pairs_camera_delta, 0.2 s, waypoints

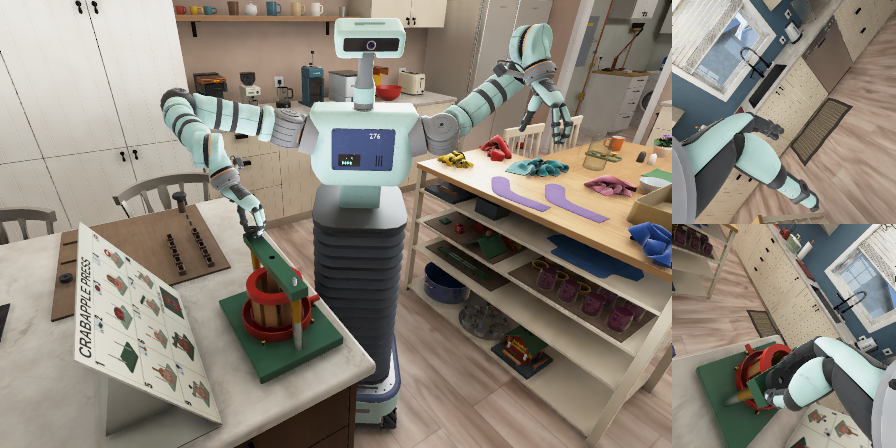R -196 14 850, -1 87 50, 82 29 -50, 25, tips 13 20 105, 18 57 106, 4 57 105. L 462 -206 821, -1 87 49, -38 -46 80, 81, tips 13 10 103, 18 -89 104, 3 -90 105. Base. Camera 644, 1 -87 -49

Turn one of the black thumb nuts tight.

R: position x=-1 y=+0 z=+0 rotation rx=-0.1 ry=+7.2 rz=+3.5 grip=-15 thumb thumb_x=+1 thumb_y=+11 thumb_z=-3 index index_x=+0 index_y=-10 index_z=-3 middle middle_x=+0 middle_y=-2 middle_z=-1 | L: position x=-1 y=+0 z=-1 rotation rx=+0.0 ry=+0.0 rz=-0.1 | base forward=+0 left=+0 turn_left=+0.0
